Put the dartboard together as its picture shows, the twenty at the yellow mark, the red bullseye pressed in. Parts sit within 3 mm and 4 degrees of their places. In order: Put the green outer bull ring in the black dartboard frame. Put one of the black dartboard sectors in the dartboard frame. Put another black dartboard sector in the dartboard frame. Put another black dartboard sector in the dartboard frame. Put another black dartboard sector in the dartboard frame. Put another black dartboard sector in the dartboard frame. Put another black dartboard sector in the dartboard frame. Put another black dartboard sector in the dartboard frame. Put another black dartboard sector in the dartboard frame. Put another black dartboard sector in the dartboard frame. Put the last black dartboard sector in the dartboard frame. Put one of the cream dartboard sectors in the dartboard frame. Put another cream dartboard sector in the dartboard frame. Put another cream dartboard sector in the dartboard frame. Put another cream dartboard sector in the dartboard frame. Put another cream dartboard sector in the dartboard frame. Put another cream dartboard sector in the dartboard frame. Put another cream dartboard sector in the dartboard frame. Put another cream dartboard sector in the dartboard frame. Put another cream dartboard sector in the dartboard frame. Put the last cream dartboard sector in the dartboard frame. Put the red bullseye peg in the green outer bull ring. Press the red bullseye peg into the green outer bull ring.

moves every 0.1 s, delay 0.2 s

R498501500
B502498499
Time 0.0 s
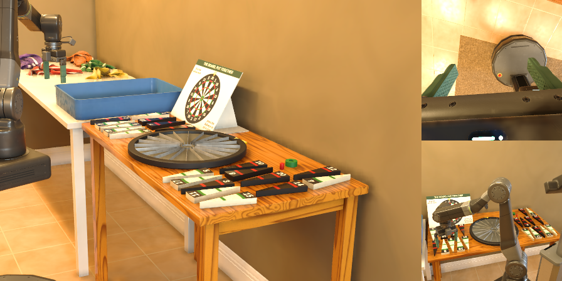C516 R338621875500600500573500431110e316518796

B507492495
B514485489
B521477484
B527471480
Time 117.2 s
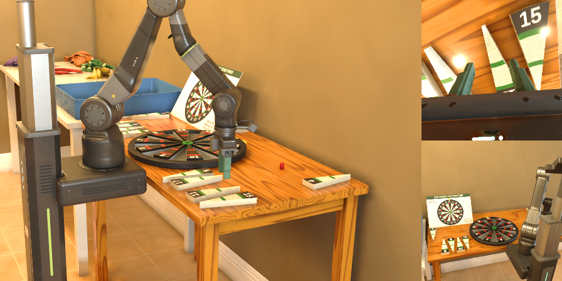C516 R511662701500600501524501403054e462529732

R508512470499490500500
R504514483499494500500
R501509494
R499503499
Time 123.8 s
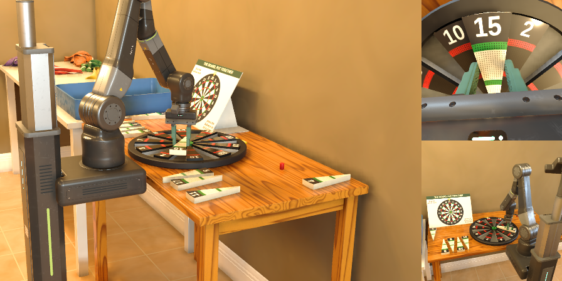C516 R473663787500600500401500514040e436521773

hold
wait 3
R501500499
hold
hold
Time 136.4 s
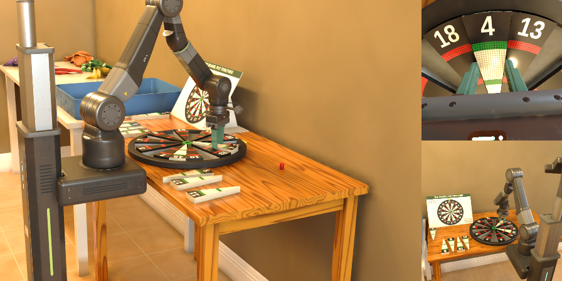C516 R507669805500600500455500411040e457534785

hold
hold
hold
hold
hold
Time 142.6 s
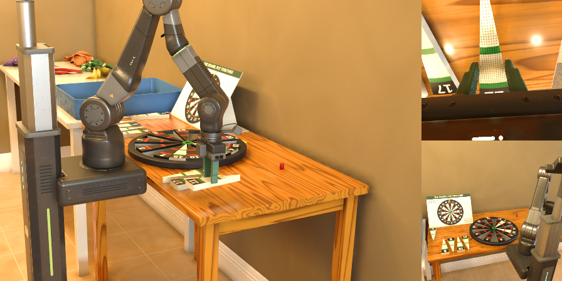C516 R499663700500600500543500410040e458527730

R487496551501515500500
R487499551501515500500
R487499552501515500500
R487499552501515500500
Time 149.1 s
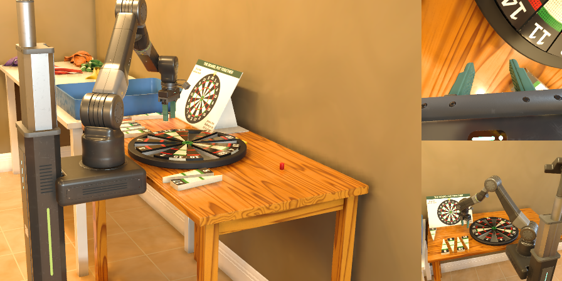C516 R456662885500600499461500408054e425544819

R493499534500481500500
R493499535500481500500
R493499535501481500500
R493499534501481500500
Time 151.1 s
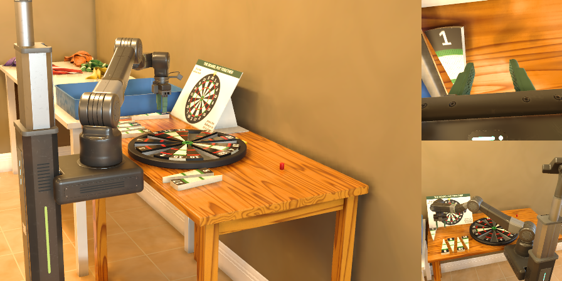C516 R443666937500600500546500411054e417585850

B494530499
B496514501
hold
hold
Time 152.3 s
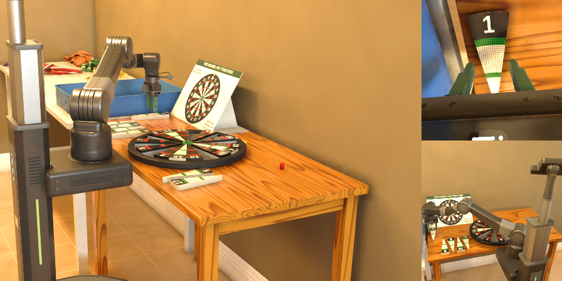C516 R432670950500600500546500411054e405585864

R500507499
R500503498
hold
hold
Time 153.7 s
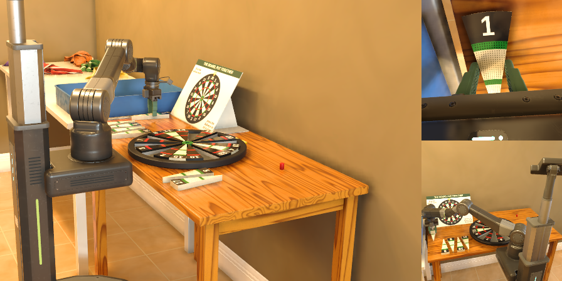C516 R432674950500600500546500411040e405588865

R508467486501501500500
R516472472500502500500
R522481460500503500500
R526490455500504500500
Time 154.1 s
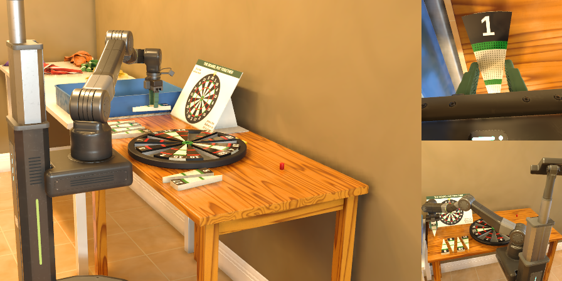C516 R435662946500600501545500411040e406579862

R527496453500503500500
R527499453499503500500
R527498453499504500500
R527499453500503500500
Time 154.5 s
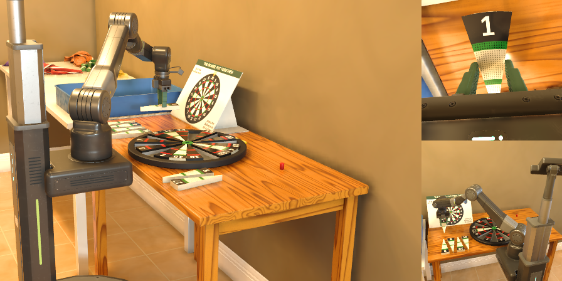C516 R447658926500600501541501409040e412560850

R528499453500503499500
R528499453500504499500
R527499453500503500500
R527499453499503500500
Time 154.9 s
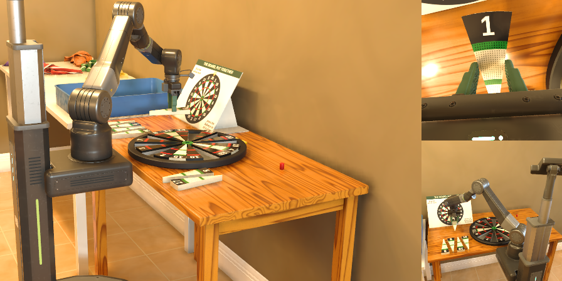C516 R460658906500600500536500407040e418549840

R527499454499503500500
R528499453500503500500
R528499453500504500500
R527499453500504499500
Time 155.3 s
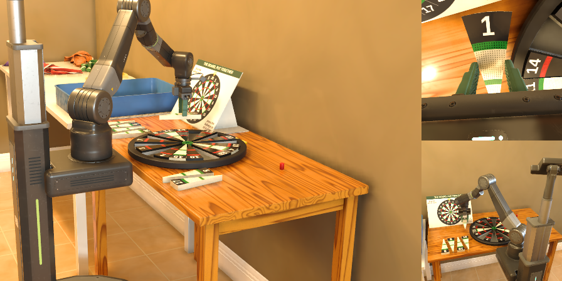C516 R472658886500600500532500405040e425542830

R527499453500503499500
R527499454500503500500
R527500454499503500500
R528499453499504500500
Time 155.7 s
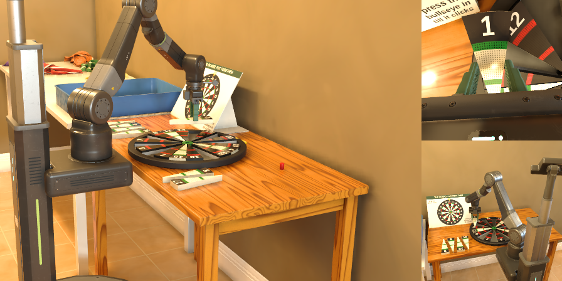C516 R485658865500600501526501404040e431537820

R527499453500504500500
R527500453500503499500
R527500454499503499500
R526503457500503500500
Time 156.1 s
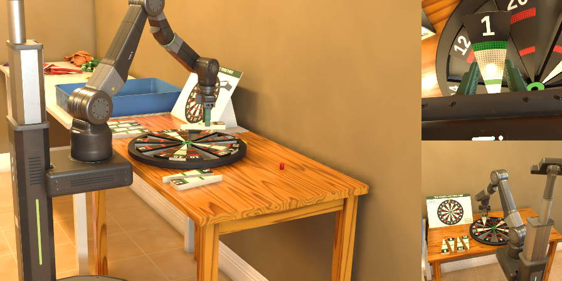C516 R497658845500600501521501402040e438535810

R523507461500503500500
R516512472
R508515485
R502511494
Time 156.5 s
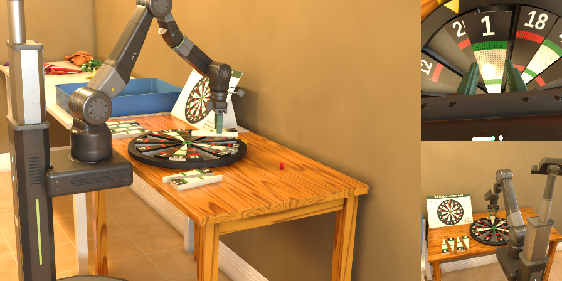C516 R508661827500600501517501401040e446535802

R500503498
R499499500500501500500
hold
hold
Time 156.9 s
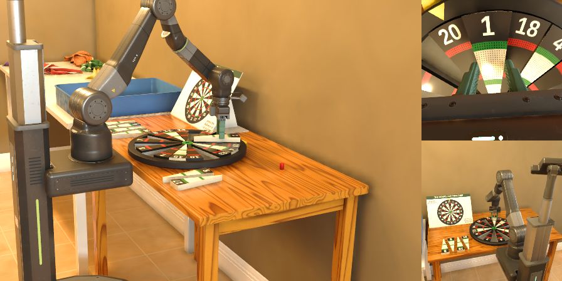C516 R510664824500600500517500401040e449538802

R499500499
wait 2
R498500500
hold
R499500500
hold
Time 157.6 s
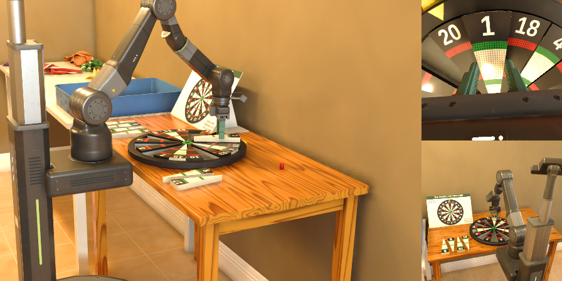C516 R510665824500600500516500401040e449538802

hold
R499502499
R500505499500499499500
R500507500
R499507500
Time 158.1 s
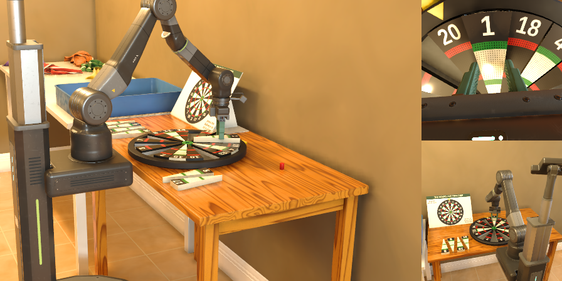C516 R510666824500600500516500401040e450538802

R499506500
R499504500
R499502499
R499501499500500500515
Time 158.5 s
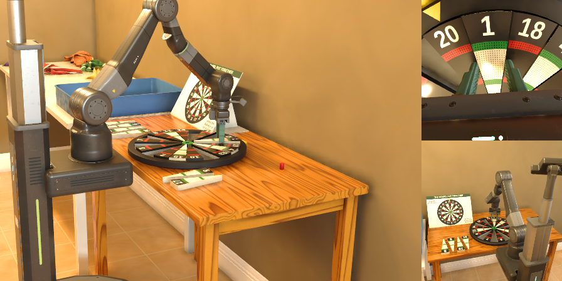C516 R510669824500600500517500401040e451539804

hold
hold
hold
hold
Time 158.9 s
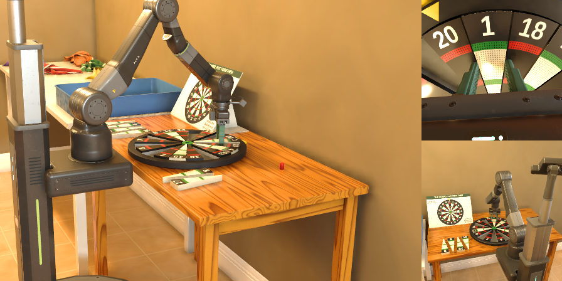C516 R510669824500600500517500401040e452540804

hold
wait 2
R499492498
R498485495
R494484483500498500500
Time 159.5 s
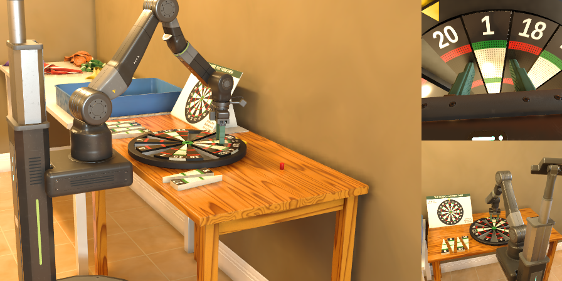C516 R510669824500600500517500401055e452540804

R491488469500497500500
R490493458500497500500
R488497452500496500500
R487499449500495500500
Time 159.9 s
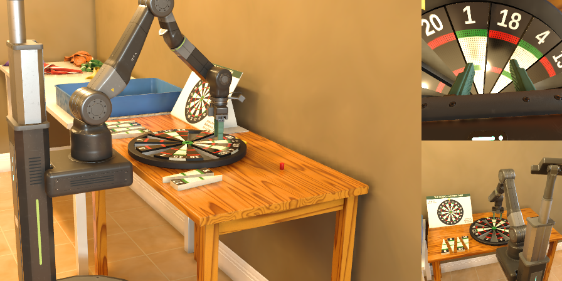C516 R508663817500600500519500402055e448535798

R487499449500495500500
R488500450499496500500
R488500450499496500500
R487500449500496500500
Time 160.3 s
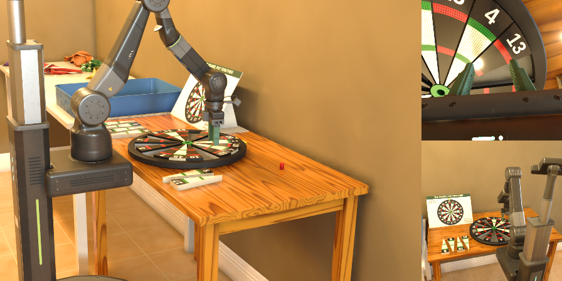C516 R502662792500600501527501404055e446530787

R487500449500496500500
R487500449499495500500
R487500450499495500500
R487500450499496500500
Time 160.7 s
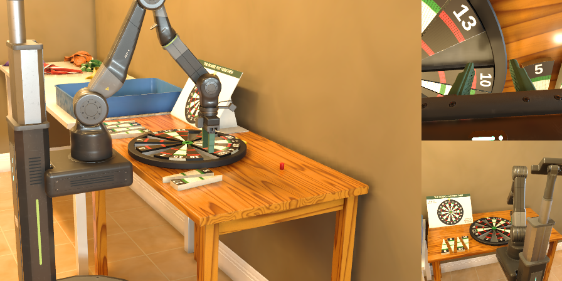C516 R497662769500600501533501406055e444527775

R488500449499496500500
R488500449499495500500
R487500450499495500500
R488503452499496500500
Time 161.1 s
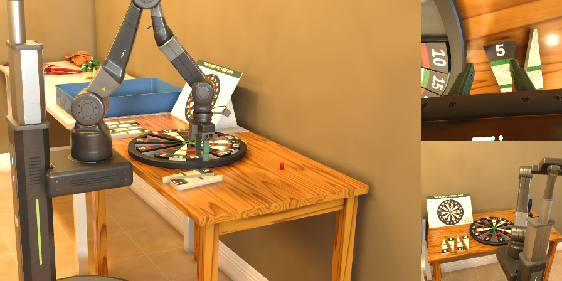C516 R491663747500600501540501408055e443526764

R489507456499496500500
R493513468
R496516482499499500500
R498510492
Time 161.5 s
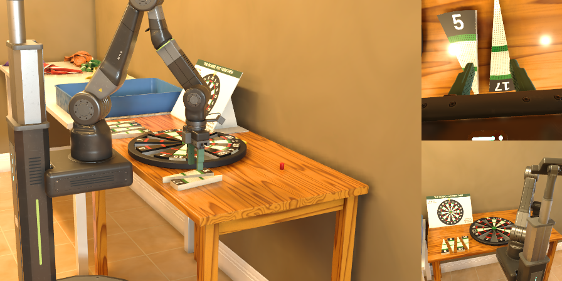C516 R487665727500600501545500411055e444526753

R498503498
R499500500500500500500
hold
hold
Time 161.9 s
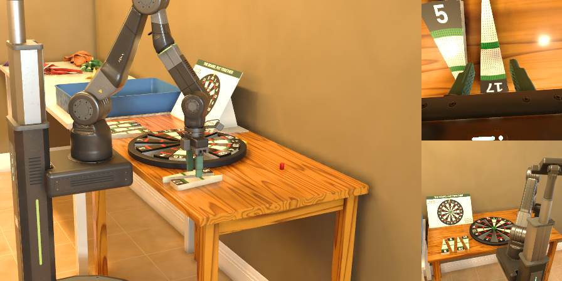C516 R486668724500600500546500411055e448529750

hold
hold
R499499501
R499499502
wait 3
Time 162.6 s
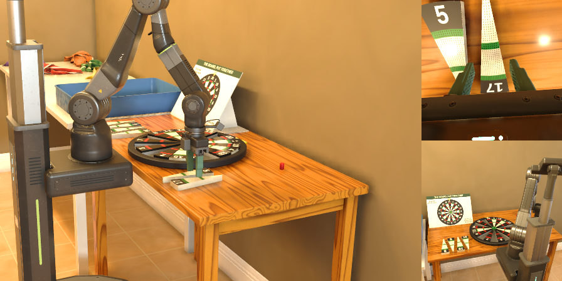C516 R486668724500600500546500411055e448529750

R498505500
R498510500
R499512500
R499511500
R499508500
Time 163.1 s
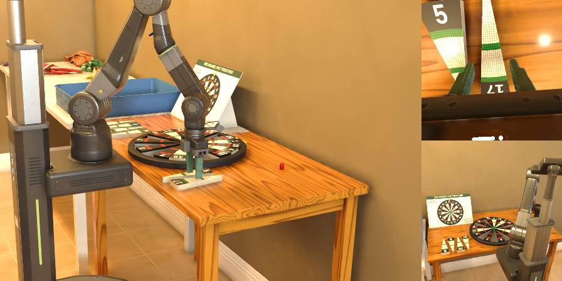C516 R486670724500600500546500411055e450530749

R499505500
hold
hold
R499500500500500500477
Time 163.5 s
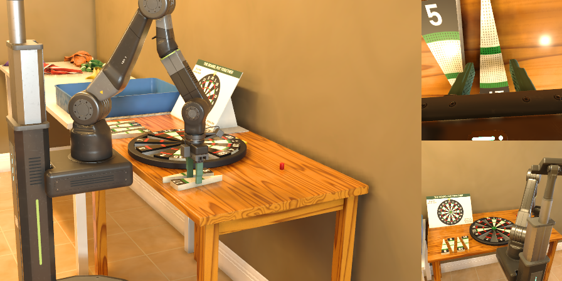C516 R486674724500600500546500411055e453532748

hold
hold
hold
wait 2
R499498500500500500490
